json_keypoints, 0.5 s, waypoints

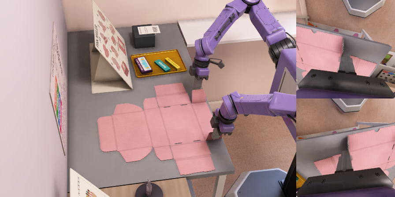R 429 -252 60, 12 19 -97, -8 98 18, 0. L 414 28 59, 14 -18 -97, -3 98 -19, 0. Camera 805 991 1186, -9 -73 -68, -99 13 0
{"right": {"points": [413.8, -275.0, 176.5, 429.4, -261.7, 57.8, 427.8, -242.1, 61.5]}, "left": {"points": [396.6, 49.4, 176.1, 413.7, 37.5, 57.5, 414.3, 17.9, 61.3]}}

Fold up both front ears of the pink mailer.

{"right": {"points": [407.2, -213.9, 135.1, 425.5, -196.3, 17.4, 423.7, -176.8, 21.7]}, "left": {"points": [397.7, -12.1, 135.2, 417.2, -28.0, 17.5, 417.5, -47.5, 21.9]}}
